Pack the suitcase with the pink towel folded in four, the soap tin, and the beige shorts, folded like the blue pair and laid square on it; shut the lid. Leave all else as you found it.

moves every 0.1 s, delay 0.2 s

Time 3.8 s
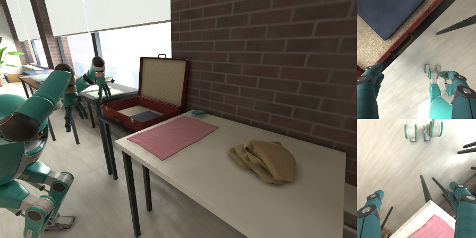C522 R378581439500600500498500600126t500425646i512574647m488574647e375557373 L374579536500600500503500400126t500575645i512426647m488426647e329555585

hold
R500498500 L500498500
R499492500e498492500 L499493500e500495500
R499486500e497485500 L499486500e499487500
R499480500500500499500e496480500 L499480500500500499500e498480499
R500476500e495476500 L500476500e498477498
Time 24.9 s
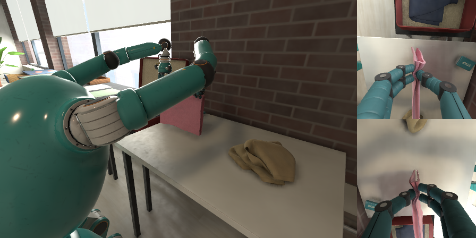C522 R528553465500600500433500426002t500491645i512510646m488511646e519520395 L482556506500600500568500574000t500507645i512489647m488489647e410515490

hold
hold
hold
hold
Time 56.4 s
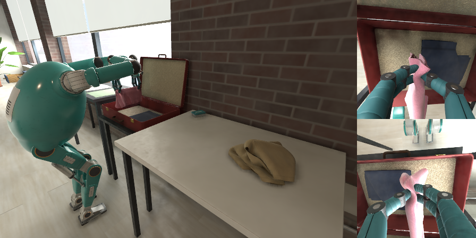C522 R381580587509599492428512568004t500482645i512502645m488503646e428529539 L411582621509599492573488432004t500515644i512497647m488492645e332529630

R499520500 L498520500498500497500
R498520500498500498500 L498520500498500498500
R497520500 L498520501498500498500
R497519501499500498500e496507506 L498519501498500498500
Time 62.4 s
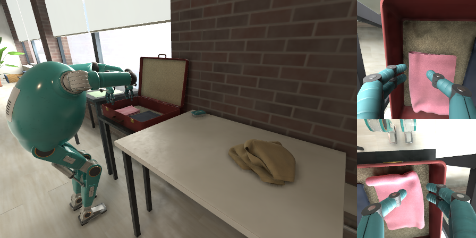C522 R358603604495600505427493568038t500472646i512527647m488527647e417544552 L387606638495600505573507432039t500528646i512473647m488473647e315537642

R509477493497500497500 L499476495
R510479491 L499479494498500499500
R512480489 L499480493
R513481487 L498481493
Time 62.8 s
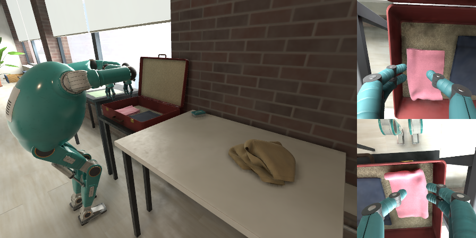C522 R361593601499600500427499568038t500472646i512527647m488527647e418538551 L387595635500600501573501432039t500528646i512473647m488473647e313532643

R515482485 L497482493
R517483483 L497483493
R518484481 L496484492
R518486481 L496486492
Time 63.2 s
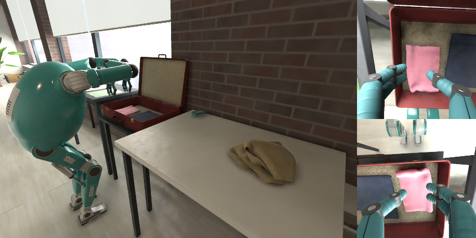C522 R367584594499600500427499568038t500472646i512527647m488527647e424534545 L386586632501600500573500432039t500528646i512473647m488473647e312528643

R512492487 L497492495
L499497498
R501500500
R500500501 L500500500
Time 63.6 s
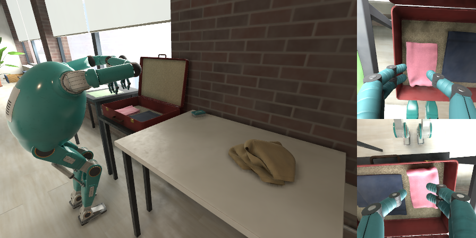C522 R374579588499600500427499568038t500472646i512527647m488527647e429532539 L385582629501600500573500432039t500528646i512473647m488473647e311526643

hold
B502496500
B506489500
B510482500
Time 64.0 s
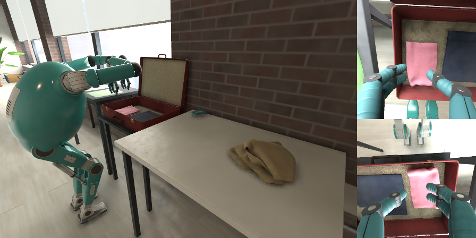C522 R374579588499600500427500568038t500472646i512527647m488527647e429532539 L385581629500600500573500432039t500528646i512473647m488473647e312526642

B514476499
B517471499
B519469499
B519468499
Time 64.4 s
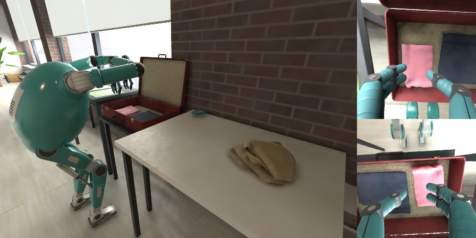C522 R383579586500600500427500568038t500472646i512527647m488527647e440532536 L394582627501600500573499432039t500528646i512473647m488473647e323526640

B518470500
B516473500
B513479500
B509485499
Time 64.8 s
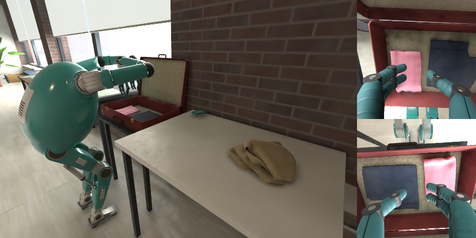C522 R399580582499600500427499568038t500472646i512527647m488527647e456532533 L411582623500600500573500432039t500528646i512473647m488473647e338526637

hold
hold
hold
hold
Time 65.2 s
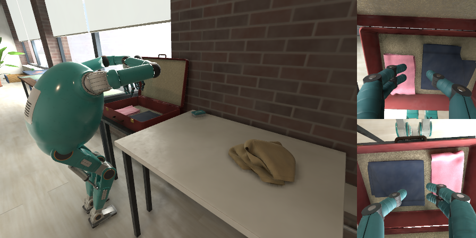C522 R406580581499600500427499569038t500472646i512527647m488527647e460532531 L417582622500600500573500431039t500528646i512473647m488473647e343526636

hold
hold
hold
hold
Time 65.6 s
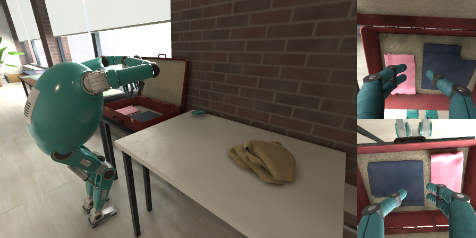C522 R405580581499600500427500569038t500472646i512527647m488527647e460532531 L416582622500600500573500431039t500528646i512473647m488473647e343526636

R517500491501502499500t500494500i500506500m500506500 L488499505
R534500483502503497500t500486500i500514500m500514500 L476498510
R540500480502504497500t500478500i500522500m500522500 L472496512
R540500481501504497500 L472496511
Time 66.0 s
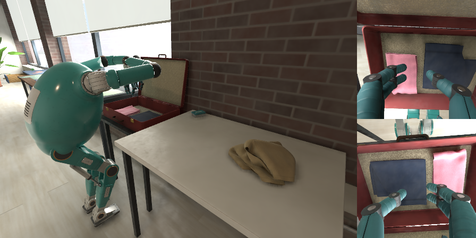C522 R412580577501600502429500570048t500467646i512532647m488532647e464532525 L411581624500600500573500432039t500528646i512473647m488473647e337526638

R541501481501504496500 L473497510
R541500482502504496500 L473498510
R540500483502504497500 L474498509
R540500484501504497500e509495464 L474497509
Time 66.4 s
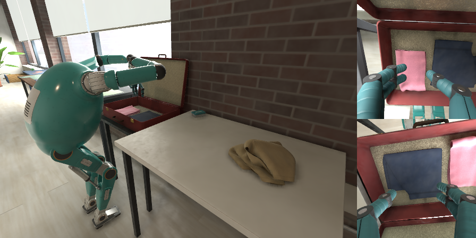C522 R430580569506600504434501575082t500450646i512549647m488549647e472532509 L399580629501600500573500431039t500528646i512473647m488473647e325525641

R540501484501504496500 L475497508
R540500485502504496500 L475498508
R540500485502504497500 L475498507
R541501486501504497500 L476497506
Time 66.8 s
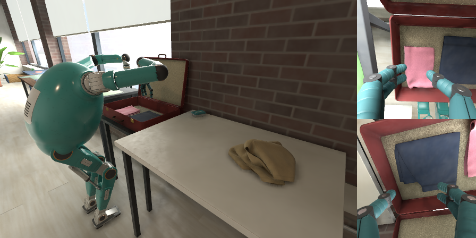C522 R448580562511599506438502579083t500449646i512549647m488550647e475531493 L388579632501600500573500431039t500528646i512473647m488473647e314524642

R541501486501504496500 L477497505e478494498
R541501487502504496500 L477498505
R540501487502504496500 L478498504
R540501487501503496500 L478498504
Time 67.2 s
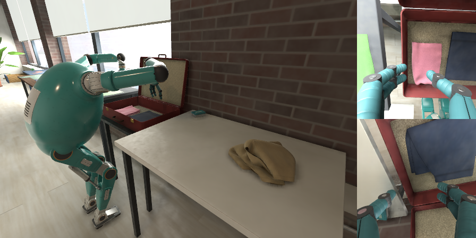C522 R466580556516598508443502582083t500449646i512549647m488550647e476531480 L377577635501600500573500432039t500528646i512473647m488473647e303523642

R540502488501503497500 L478498503
R540503489502503497500 L479498502
R541504490502503497500e497497484 L480498502
R541505491502503497500 L480498502
